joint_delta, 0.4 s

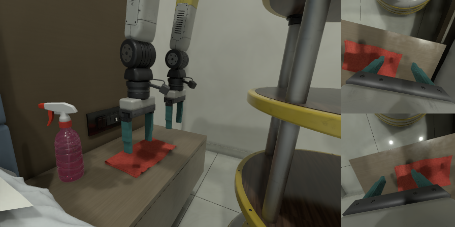R joints -1 85 -10 86 3 9 -3, 571 -154 116, 0 0 -100, 0 100 0, 86. L joints -8 87 -8 84 -5 10 12, 574 84 116, 0 0 -100, 1 100 0, 90. Camera 267 475 345, 44 -86 -26, -88 -46 4

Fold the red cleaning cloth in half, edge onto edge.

R494462499539499502500504 L494462500540501501500501
